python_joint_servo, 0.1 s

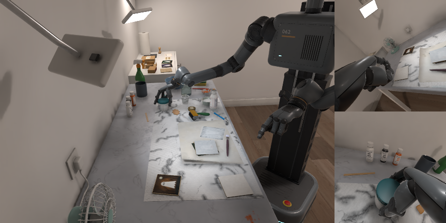R joints -20 33 18 97 14 -52 69, 413 -627 38, 33 12 -94, 34 -94 0, 72, tips 17 3 124, 28 101 125, 6 82 125, -13 40 66. L joints 87 61 -126 130 -7 -63 127, 499 79 147, 31 -6 -95, -93 16 -31, 0, tips 35 -78 94, 30 -110 121, 6 -40 65, -13 -38 59. Torso joints 669. Camera 1271 337 661, -60 -65 -47, -71 70 -6
right.servo_j([-0.350, 0.581, 0.313, 1.690, 0.236, -0.901, 1.210])
right.gripper.move(0.072)
right.move_thumb(0.017, 0.003, 0.124)
right.move_index(0.028, 0.101, 0.125)
right.move_middle(0.006, 0.082, 0.125)
right.move_ring(-0.013, 0.040, 0.066)
left.servo_j([1.517, 1.070, -2.198, 2.263, -0.116, -1.093, 2.209])
left.gripper.move(0.000)
left.move_thumb(0.035, -0.078, 0.094)
left.move_index(0.030, -0.110, 0.121)
left.move_middle(0.006, -0.040, 0.065)
left.move_ring(-0.013, -0.038, 0.059)
torso.move(0.669)

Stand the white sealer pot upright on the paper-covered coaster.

right.gripper.move(0.056)
right.move_thumb(0.017, 0.018, 0.124)
right.move_index(0.029, 0.096, 0.126)
right.move_middle(0.006, 0.077, 0.124)
right.move_ring(-0.013, 0.040, 0.063)
left.move_index(0.030, -0.110, 0.120)
